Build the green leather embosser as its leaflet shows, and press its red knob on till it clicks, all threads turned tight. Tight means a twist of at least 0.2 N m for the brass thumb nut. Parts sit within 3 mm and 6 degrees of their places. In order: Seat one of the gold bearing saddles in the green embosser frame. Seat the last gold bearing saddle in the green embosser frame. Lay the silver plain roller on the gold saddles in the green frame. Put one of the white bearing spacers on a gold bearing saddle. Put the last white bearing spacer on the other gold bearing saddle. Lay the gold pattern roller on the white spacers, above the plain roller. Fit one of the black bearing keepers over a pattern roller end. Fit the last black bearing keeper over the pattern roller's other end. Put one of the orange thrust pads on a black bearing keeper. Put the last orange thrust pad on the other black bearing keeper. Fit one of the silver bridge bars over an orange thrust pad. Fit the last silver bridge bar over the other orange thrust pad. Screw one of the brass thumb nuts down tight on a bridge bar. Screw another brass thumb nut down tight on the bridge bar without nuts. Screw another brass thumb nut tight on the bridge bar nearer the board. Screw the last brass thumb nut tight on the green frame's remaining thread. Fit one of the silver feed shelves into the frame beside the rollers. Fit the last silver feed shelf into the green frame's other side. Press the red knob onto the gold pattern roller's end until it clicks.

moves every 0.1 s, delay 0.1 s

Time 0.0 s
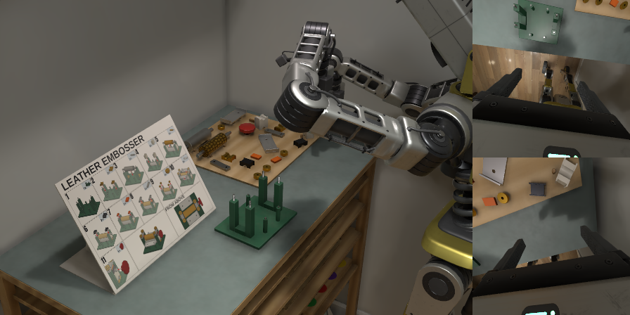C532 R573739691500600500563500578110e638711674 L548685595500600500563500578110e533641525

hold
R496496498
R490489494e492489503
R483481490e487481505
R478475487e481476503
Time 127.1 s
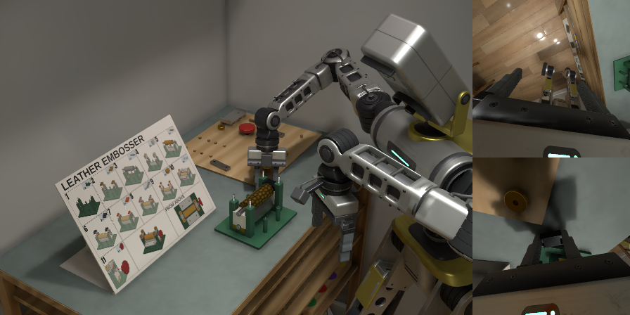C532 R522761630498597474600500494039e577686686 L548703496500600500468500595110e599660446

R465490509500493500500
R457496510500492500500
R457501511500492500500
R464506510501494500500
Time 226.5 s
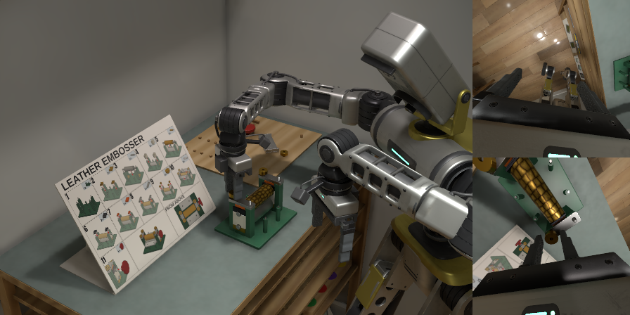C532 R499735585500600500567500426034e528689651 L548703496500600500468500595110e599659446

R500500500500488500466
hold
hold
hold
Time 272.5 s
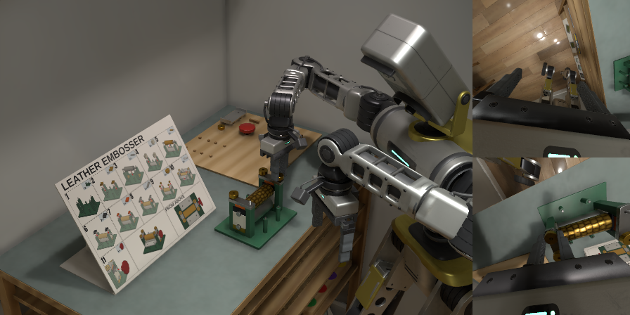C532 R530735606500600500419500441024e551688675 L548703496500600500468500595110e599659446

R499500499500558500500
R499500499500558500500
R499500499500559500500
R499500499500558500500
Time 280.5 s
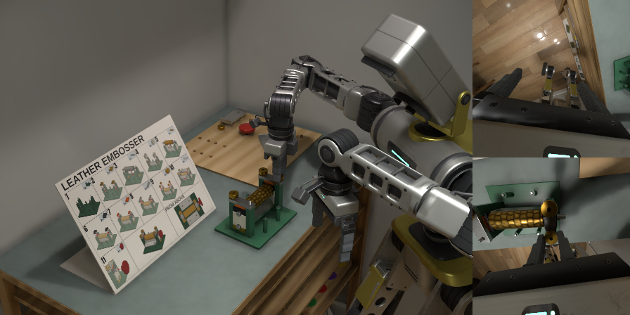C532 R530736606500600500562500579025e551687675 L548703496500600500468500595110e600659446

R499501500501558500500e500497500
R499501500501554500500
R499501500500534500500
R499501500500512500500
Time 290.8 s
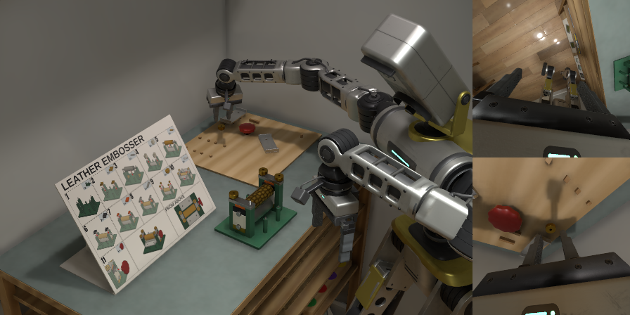C532 R488754727489594532405500469034e558692679 L548703496500600500468500595110e599660446

R498519507
R499512504
R499507502
R500504501
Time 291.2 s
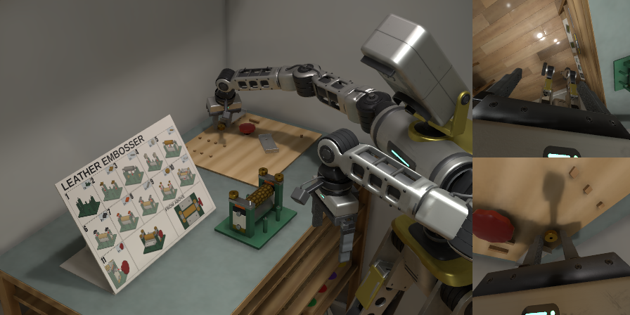C532 R487762729489594532405499469034e554695677 L548703496500600500468500595110e599660446

R500501501500500500466
hold
hold
hold
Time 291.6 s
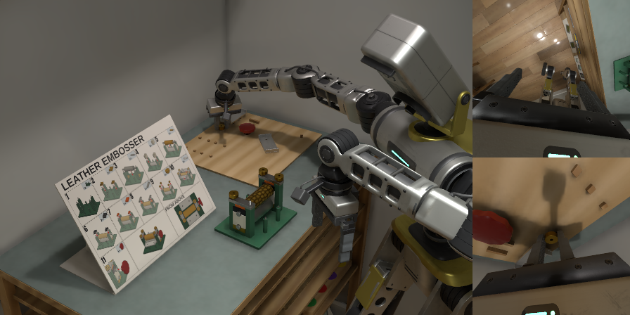C532 R487762730489594532405500469025e554695677 L548703496500600500468500595110e599660446

R500498499
R500492498
R500485494500498500500
R503483480500494500500
R505484465500491500500
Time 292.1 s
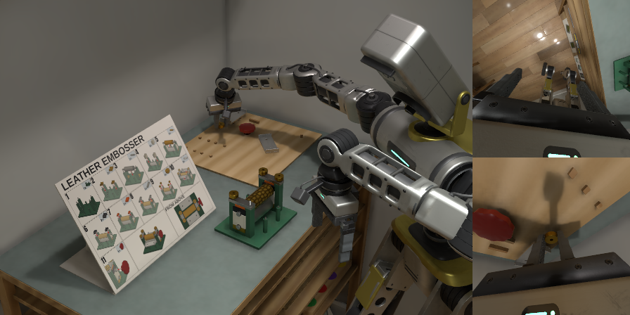C532 R487758727488594532406499467025e559692680 L548703496500600500468500595110e599660446

R507485454500487500500
R507486445500482500500
R508487440500479499500
R508488438499476499500
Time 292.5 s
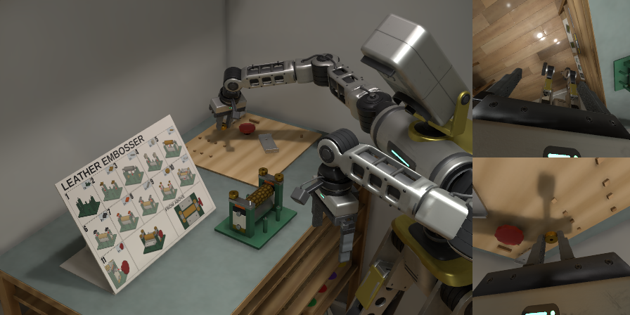C532 R490751706481593530416500446025e573687685 L548703496500600500468500595110e599660446

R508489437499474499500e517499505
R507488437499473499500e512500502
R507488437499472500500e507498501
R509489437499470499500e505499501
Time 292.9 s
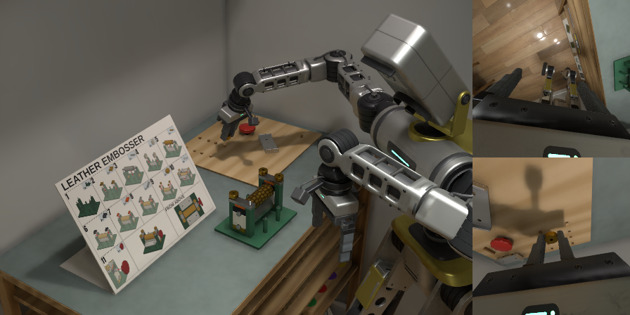C532 R493746679471594520443500418025e579686686 L548703496500600500468500595110e599660446

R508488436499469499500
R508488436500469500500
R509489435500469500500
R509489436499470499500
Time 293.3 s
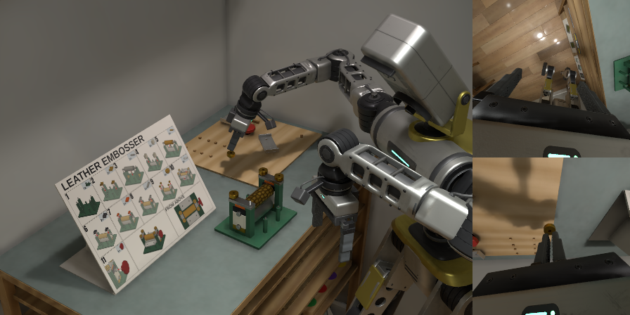C532 R498740651465594506485500401000e577687686 L548703496500600500468500595110e599660446

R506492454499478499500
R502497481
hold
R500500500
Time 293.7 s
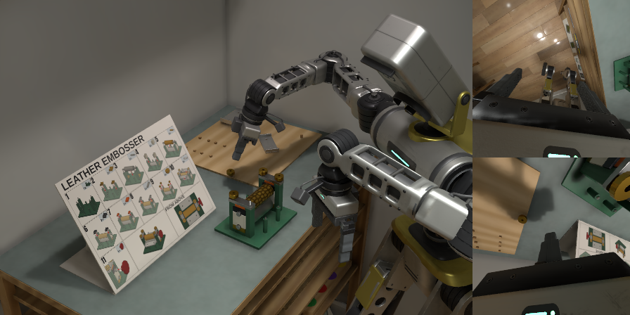C532 R500738635466594497510500401000e573687685 L548703496500600500468500595110e599660446

R500500500500500500500
hold
R500500500500500500537
hold
hold
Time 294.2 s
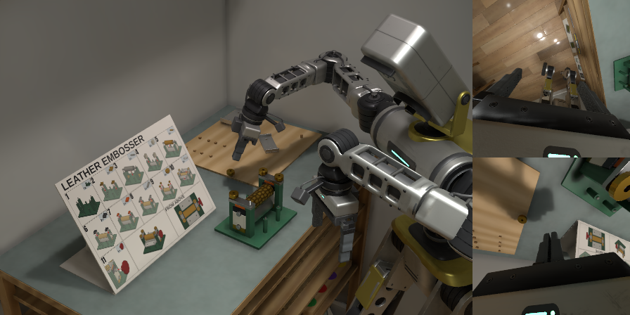C532 R500738635466594496510500401033e573687685 L548703496500600500468500595110e599660446

hold
hold
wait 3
R498503508500501497500
R496507518500503492500
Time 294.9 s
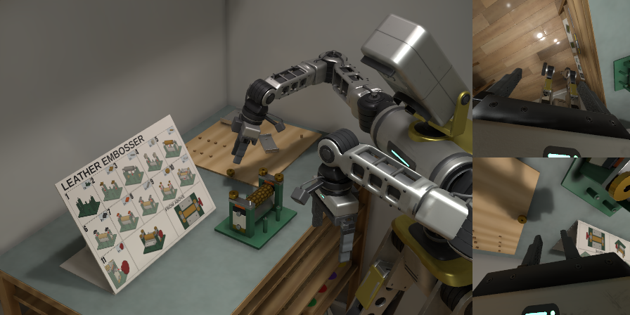C532 R499738637468595497510500400037e573687685 L548703496500600500468500595110e599660446

R495512529501506485500
R495515536501508479500
R494517534501507480500
R495517528500505486500
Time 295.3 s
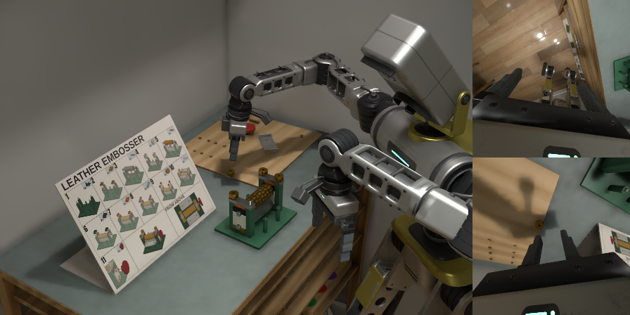C532 R497744651493600500500500400037e565689682 L548703496500600500468500595110e599660446

R497515517500503493500
R499513508501501498500
R500510502
R499506500
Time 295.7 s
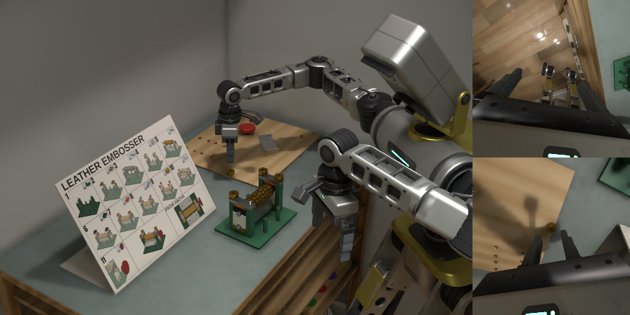C532 R496750655500600500497500400037e563690682 L548703496500600500468500595110e599660446

R499503500
hold
hold
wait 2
R501512500
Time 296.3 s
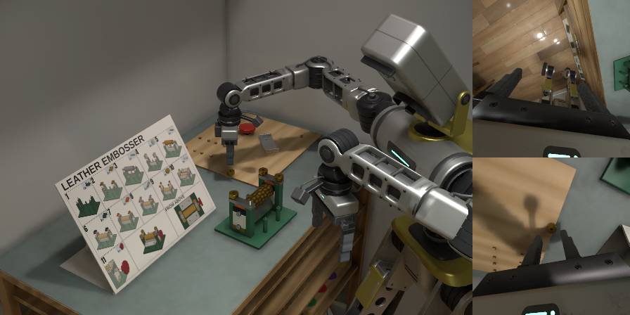C532 R496751655500600500497500400037e563690682 L548703496500600500468500595110e599660446

R501524500
R500525500
R500519500
R500512500
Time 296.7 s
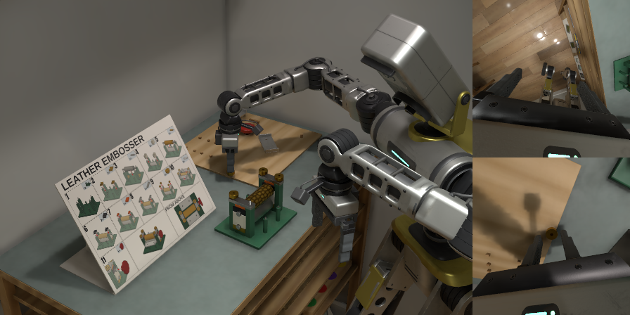C532 R496760655500600500497500400037e562691681 L548703496500600500468500595110e599660446

R500507500
R500503499
R500501499500500500463
R500500500
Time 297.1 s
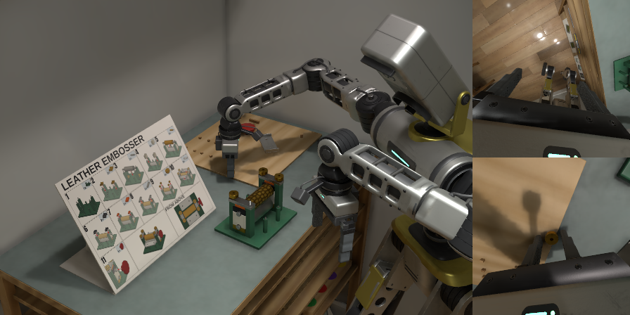C532 R496762655500600500497500400037e562692681 L548703496500600500468500595110e599660446

hold
hold
R500498500
R500491498
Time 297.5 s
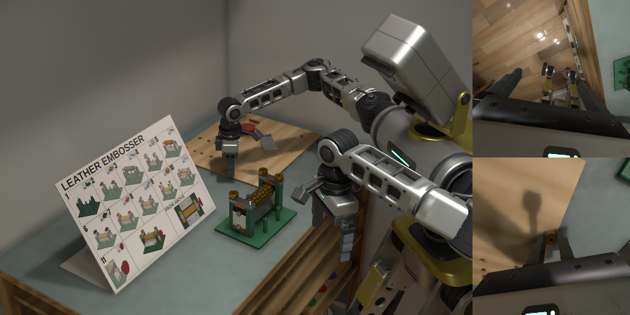C532 R496762655500600500497500400025e562692681 L548703496500600500468500595110e599660446

R501482493499498500500
R504476477500492500500
R507473460500486500500
R508472449500480499500
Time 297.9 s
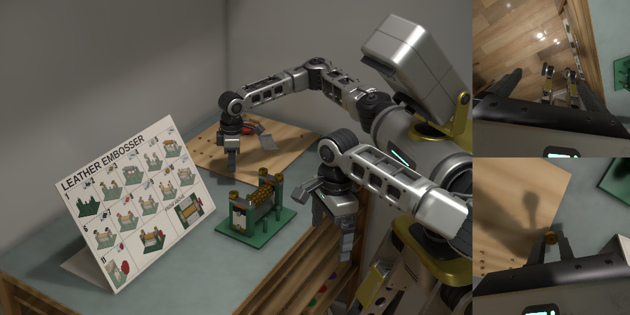C532 R498753646499600500509500400025e561691681 L548703496500600500468500595110e599660446

R509473444500476499500
R509474442500473500500
R509475442500472500500e470501482
R509475442500471499500e467497478
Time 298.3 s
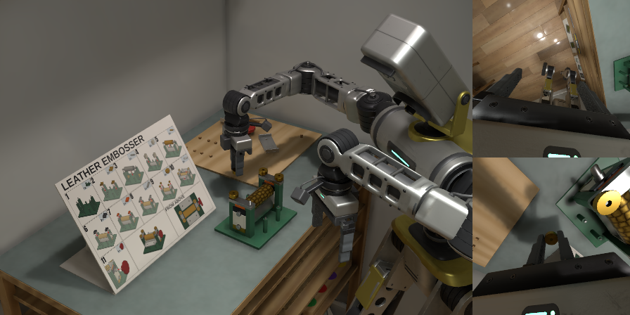C532 R502741621500600500547500412025e550693674 L548703496500600500468500595110e599660446

R509475442500471499500e465497473
R510475442499472500500
R509476443499474500500
R509480445500478500500
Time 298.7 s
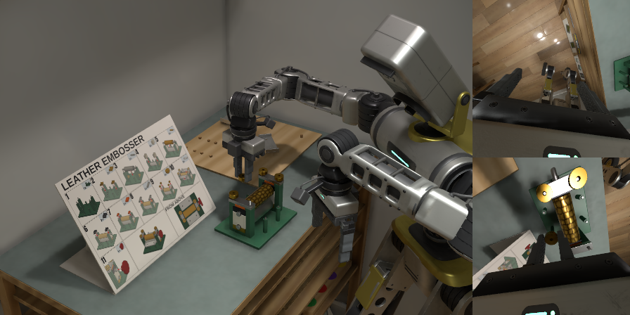C532 R506730595500600500579500439025e534691660 L548703496500600500468500595110e599660446

R508487449500483500500
R506498463500490500500
R504507478499495500500
R502510490
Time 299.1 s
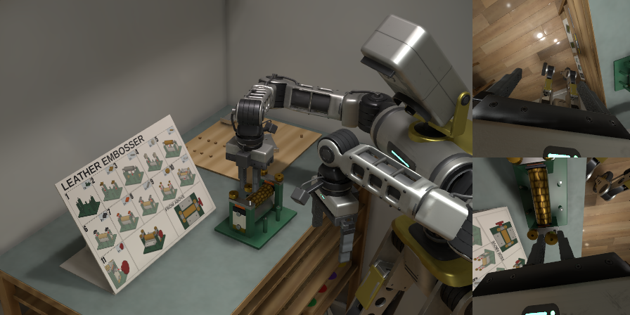C532 R509728578500600500589500454025e526691646 L548703496500600500468500595110e599660446

R500508497
R500505500
hold
hold
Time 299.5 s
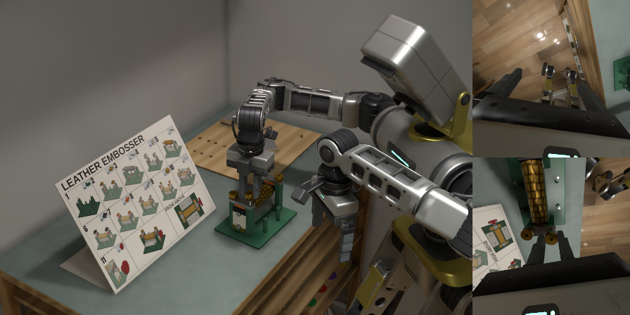C532 R510731578500600500589500454025e526692646 L548703496500600500468500595110e599660446

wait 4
R500502501500498500500
R500505501500497500500
R500506501
R500506500500499500500
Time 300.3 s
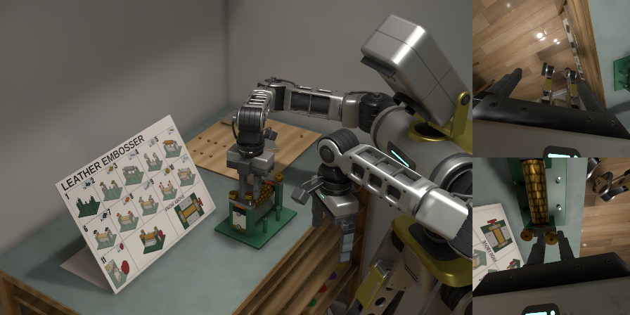C532 R510732578500600500590500457025e526693647 L548703496500600500468500595110e599660446

R500506500
R500505500
R500504500
R500504500
